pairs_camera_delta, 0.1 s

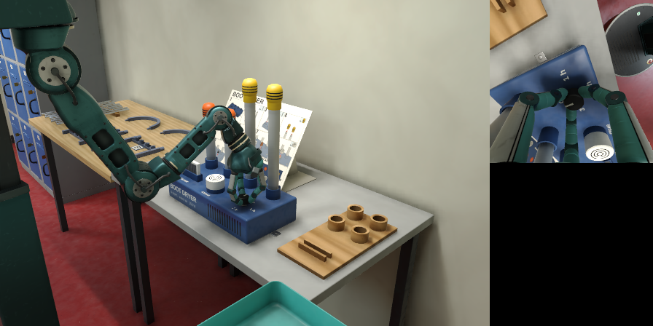R 1 99 1224, 0 92 40, -97 -9 21, 23, tips 0 -15 151, 18 11 151, -19 11 151. Base. Camera 676, -1 -92 -39

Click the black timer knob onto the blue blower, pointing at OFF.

position x=+0 y=+9 z=+4 rotation rx=+0.0 ry=+0.0 rz=-0.1 grip=-1 thumb thumb_x=+0 thumb_y=+29 thumb_z=-19 index index_x=-39 index_y=-20 index_z=-31 middle middle_x=+39 middle_y=-22 middle_z=-32 | base forward=+0 left=+0 turn_left=+0.0
